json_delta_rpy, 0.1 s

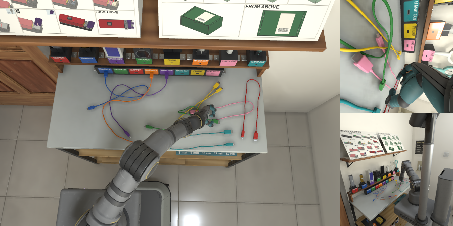R 485 -397 40, -13 -69 -71, 98 -19 0, 17, tips 14 19 90, 14 60 91, 5 37 62. Base. Camera 166 -216 1145, 29 1 -96, 3 -100 0

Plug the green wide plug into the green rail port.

{"arm": {"position": {"x": -2.2, "y": -2.3, "z": -6.6}, "rotation": {"roll": 2.3, "pitch": -0.3, "yaw": 0.6}, "grip": 0.16, "thumb": {"thumb_x": 0.5, "thumb_y": 1.4, "thumb_z": -0.6}, "index": {"index_x": 0.1, "index_y": -1.6, "index_z": -0.2}}}
